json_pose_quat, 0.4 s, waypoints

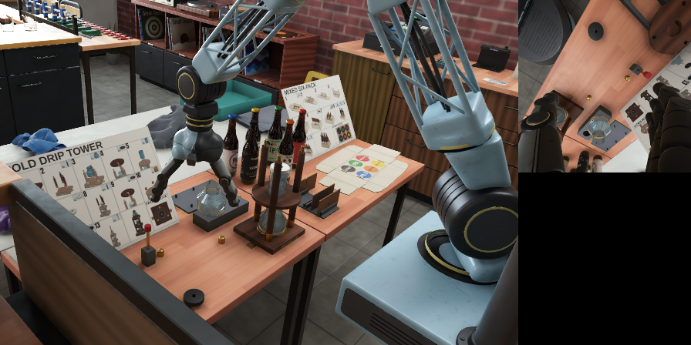R 627 176 208, 1 0 -100, 79 62 1, 152, tips 0 -93 176, 30 91 177, 0 93 178, -30 92 178. Base. Camera -95 791 772, 58 -67 -46, -72 -69 10
{"arm": {"position": [0.627, 0.176, 0.208], "rotation": [0.004, 0.438, 0.899, 0.002], "gripper": 0.152, "thumb": [0.000, -0.093, 0.176], "index": [0.030, 0.091, 0.177], "middle": [0.000, 0.093, 0.178], "ring": [-0.030, 0.092, 0.178]}, "base": [0.000, 0.000, 0.000]}

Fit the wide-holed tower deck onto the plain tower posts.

{"arm": {"position": [0.661, 0.320, 0.155], "rotation": [0.001, 0.229, 0.974, 0.004], "thumb": [0.000, -0.094, 0.175], "middle": [0.000, 0.091, 0.178]}}
